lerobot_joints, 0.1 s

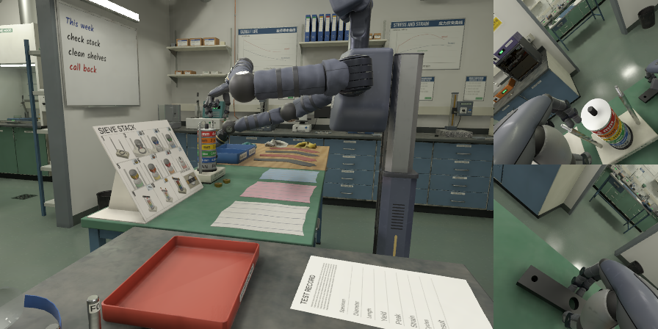R joints 63 30 -72 47 -120 41 -162, 733 -290 838, 0 0 -100, 100 7 0, 26, tips 15 25 124, 24 66 125, 6 66 125, -10 43 56, -22 42 51. L joints 82 12 -71 93 43 -95 70, 589 -27 1104, 6 -1 -100, -100 1 -6, 45, tips 15 -17 125, 24 -77 126, 6 -77 125, -10 -41 66, -21 -39 59. Torso joints 739. Base. Camera 118 1311 1150, 25 -95 -18, -97 -25 1
{"right_j1.pos": 63.0, "right_j2.pos": 30.3, "right_j3.pos": -72.5, "right_j4.pos": 47.4, "right_j5.pos": -120.4, "right_j6.pos": 40.8, "right_j7.pos": -162.0, "right_grip.pos": 27, "right_thumb_x.pos": 14.5, "right_thumb_y.pos": 24.6, "right_thumb_z.pos": 124.5, "right_index_x.pos": 23.9, "right_index_y.pos": 65.6, "right_index_z.pos": 125.0, "right_middle_x.pos": 5.8, "right_middle_y.pos": 66.2, "right_middle_z.pos": 125.0, "right_ring_x.pos": -9.9, "right_ring_y.pos": 43.3, "right_ring_z.pos": 55.6, "right_little_x.pos": -21.8, "right_little_y.pos": 42.0, "right_little_z.pos": 50.8, "left_j1.pos": 82.3, "left_j2.pos": 12.5, "left_j3.pos": -71.2, "left_j4.pos": 93.5, "left_j5.pos": 43.5, "left_j6.pos": -95.2, "left_j7.pos": 70.3, "left_grip.pos": 47, "left_thumb_x.pos": 14.9, "left_thumb_y.pos": -16.7, "left_thumb_z.pos": 124.8, "left_index_x.pos": 23.6, "left_index_y.pos": -76.9, "left_index_z.pos": 125.6, "left_middle_x.pos": 6.3, "left_middle_y.pos": -76.9, "left_middle_z.pos": 125.2, "left_ring_x.pos": -10.1, "left_ring_y.pos": -40.7, "left_ring_z.pos": 66.2, "left_little_x.pos": -21.1, "left_little_y.pos": -39.4, "left_little_z.pos": 59.3, "t1.pos": 738.6, "forward.pos": 0.0, "left.pos": 0.0, "turn_left.pos": 0.0}

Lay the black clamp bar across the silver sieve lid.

{"right_j1.pos": 63.9, "right_j2.pos": 31.5, "right_j3.pos": -72.5, "right_j4.pos": 49.9, "right_j5.pos": -120.9, "right_j6.pos": 42.4, "right_j7.pos": -160.7, "right_grip.pos": 12, "right_thumb_x.pos": 16.6, "right_thumb_y.pos": 49.1, "right_thumb_z.pos": 117.5, "right_index_x.pos": 22.4, "right_index_y.pos": 54.1, "right_index_z.pos": 121.6, "right_middle_x.pos": 5.9, "right_middle_y.pos": 54.1, "right_middle_z.pos": 121.0, "right_ring_x.pos": -9.7, "right_ring_y.pos": 42.7, "right_ring_z.pos": 55.8, "right_little_x.pos": -21.2, "right_little_y.pos": 41.3, "right_little_z.pos": 51.0, "left_j1.pos": 81.4, "left_j2.pos": 15.9, "left_j3.pos": -70.4, "left_j4.pos": 100.4, "left_j5.pos": 46.5, "left_j6.pos": -99.2, "left_j7.pos": 72.6, "left_grip.pos": 47, "left_thumb_x.pos": 14.8, "left_thumb_y.pos": -16.8, "left_thumb_z.pos": 124.8, "left_index_x.pos": 23.4, "left_index_y.pos": -77.1, "left_index_z.pos": 125.7, "left_middle_x.pos": 6.1, "left_middle_y.pos": -77.5, "left_middle_z.pos": 125.1, "left_ring_x.pos": -10.2, "left_ring_y.pos": -40.7, "left_ring_z.pos": 65.8, "left_little_x.pos": -21.4, "left_little_y.pos": -39.4, "left_little_z.pos": 58.6, "t1.pos": 737.4, "forward.pos": 0.0, "left.pos": 0.0, "turn_left.pos": 0.0}
